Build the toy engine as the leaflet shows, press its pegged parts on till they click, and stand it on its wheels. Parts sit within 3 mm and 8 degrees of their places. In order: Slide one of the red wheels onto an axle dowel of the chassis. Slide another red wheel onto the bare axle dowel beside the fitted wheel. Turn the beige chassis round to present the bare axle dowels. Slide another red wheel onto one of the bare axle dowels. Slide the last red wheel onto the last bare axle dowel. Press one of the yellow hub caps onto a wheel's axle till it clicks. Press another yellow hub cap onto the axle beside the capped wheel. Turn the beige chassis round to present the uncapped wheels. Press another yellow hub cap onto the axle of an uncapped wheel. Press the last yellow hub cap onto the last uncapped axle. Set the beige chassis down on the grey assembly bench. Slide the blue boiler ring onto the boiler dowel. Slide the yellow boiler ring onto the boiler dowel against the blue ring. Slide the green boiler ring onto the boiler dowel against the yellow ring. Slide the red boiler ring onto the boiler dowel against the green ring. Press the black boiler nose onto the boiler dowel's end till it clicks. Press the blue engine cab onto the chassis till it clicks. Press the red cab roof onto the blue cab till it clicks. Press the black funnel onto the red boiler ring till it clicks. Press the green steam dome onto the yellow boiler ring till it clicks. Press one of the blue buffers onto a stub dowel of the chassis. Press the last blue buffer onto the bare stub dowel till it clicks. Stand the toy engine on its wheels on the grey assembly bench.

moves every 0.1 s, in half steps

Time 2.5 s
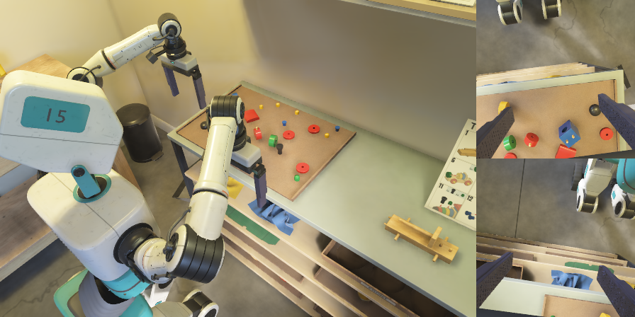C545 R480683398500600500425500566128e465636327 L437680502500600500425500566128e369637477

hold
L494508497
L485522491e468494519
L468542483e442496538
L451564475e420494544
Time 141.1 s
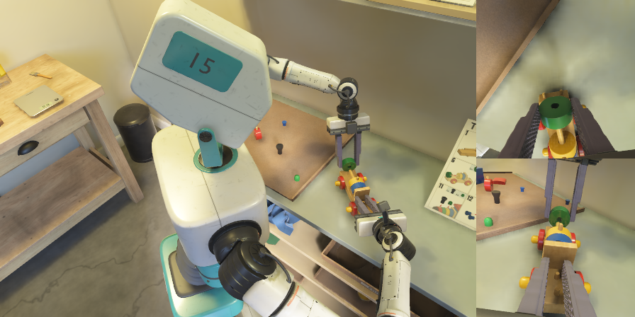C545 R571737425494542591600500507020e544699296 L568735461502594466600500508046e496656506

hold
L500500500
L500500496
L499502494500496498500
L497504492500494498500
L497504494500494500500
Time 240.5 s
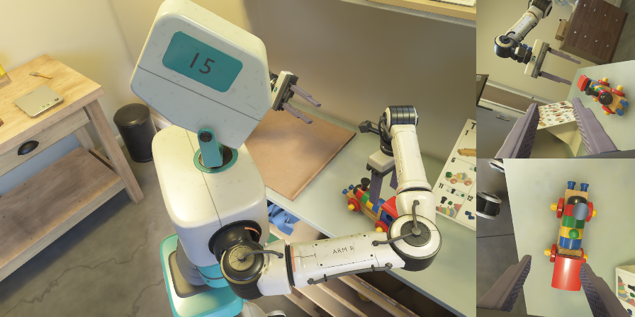C545 R578708404502600497583500556074e562654334 L540686474560510420456587477050e426665522

R500468440e492470444
R500480460e492470465
R502490482e494480482
R502500496e498492496
Re500500502
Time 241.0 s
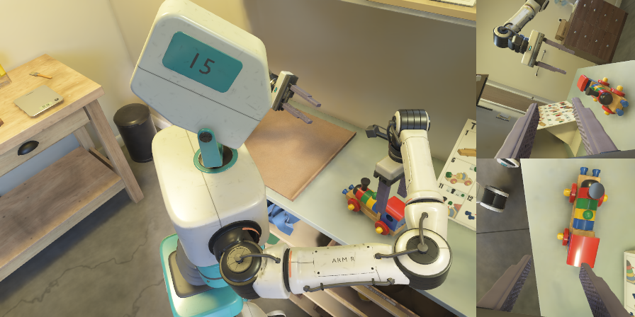C545 R578703395502600497583500556074e560649325 L540686474560510420456587477050e426666522

hold
hold
R500500500
hold
hold
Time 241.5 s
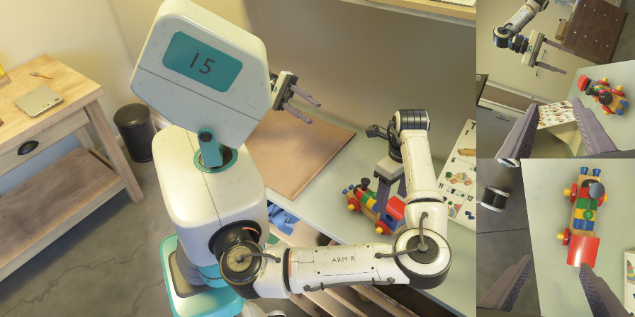C545 R578704395501600497583501556074e560649325 L540686474560510420456587477050e426665522

hold
hold
hold
hold
hold
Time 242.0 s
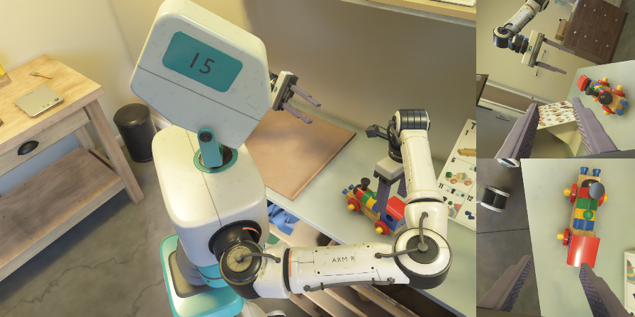C545 R578703395502600497583501556074e560649325 L540686474560510420456587477050e426665522

done
